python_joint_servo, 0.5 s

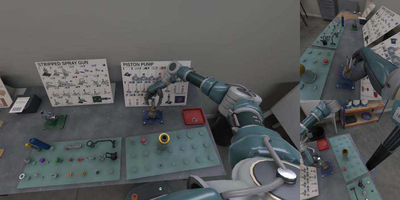R joints 52 40 -65 64 112 -75 -50, 514 -145 163, -47 18 -87, 37 93 -1, 26, tips 15 19 124, 15 75 126, 6 43 74, -10 40 66, -21 39 59. Torso joints 873. Base. Head -15 55. Camera 124 -23 783, 55 -15 -82, -26 -97 0
arm.servo_j([0.902, 0.695, -1.131, 1.113, 1.948, -1.302, -0.868])
arm.gripper.move(0.026)
arm.move_thumb(0.015, 0.019, 0.124)
arm.move_index(0.015, 0.075, 0.126)
arm.move_middle(0.006, 0.043, 0.074)
arm.move_ring(-0.010, 0.040, 0.066)
arm.move_little(-0.021, 0.039, 0.059)
torso.move(0.873)
base.move(0.000, 0.000, 0.000)
head.move(-0.261, 0.959)

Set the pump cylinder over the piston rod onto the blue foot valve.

arm.servo_j([0.953, 0.894, -1.113, 1.484, 1.989, -1.301, -0.636])
arm.gripper.move(0.025)
arm.move_thumb(0.015, 0.018, 0.124)
arm.move_middle(0.006, 0.043, 0.075)
torso.move(0.872)
head.move(-0.260, 0.959)
